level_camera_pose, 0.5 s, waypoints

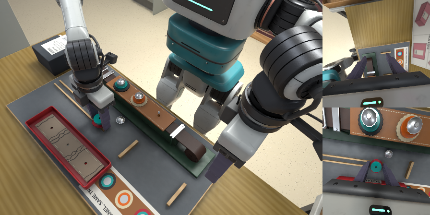R -153 572 375, 0 100 0, 74 0 -67, 49. L 156 400 174, 0 100 0, -67 0 -74, 74. Base. Camera 602, 6 79 60, 100 -7 0
R462643344500600500574500433049 L539600294500600500433500426074 B500500500

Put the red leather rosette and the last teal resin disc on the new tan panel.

R462643344500600500574500433043
